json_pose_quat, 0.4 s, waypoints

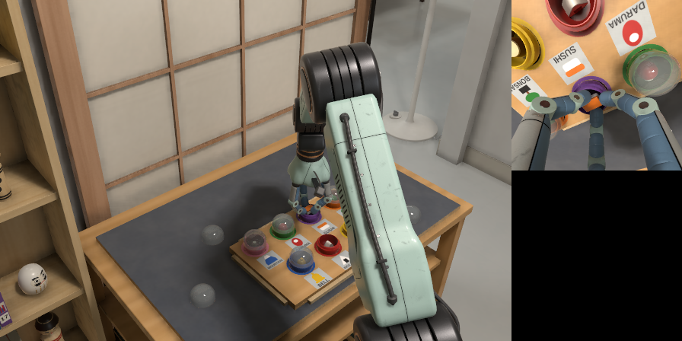R -331 -468 62, -2 0 -100, 50 -87 -1, 14, tips 0 -17 146, 12 6 145, -14 8 147. Base. Camera 386 196 861, -52 -62 -58, -76 64 0
{"arm": {"position": [-0.331, -0.468, 0.062], "rotation": [0.001, -0.966, -0.258, 0.012], "gripper": 0.014, "thumb": [0.000, -0.017, 0.146], "index": [0.012, 0.006, 0.145], "middle": [-0.014, 0.008, 0.147]}, "base": [0.000, 0.000, 0.000]}

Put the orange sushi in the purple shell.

{"arm": {"position": [-0.332, -0.468, 0.061], "gripper": 0.021, "thumb": [0.000, -0.020, 0.146], "index": [0.015, 0.008, 0.145], "middle": [-0.017, 0.010, 0.147]}}
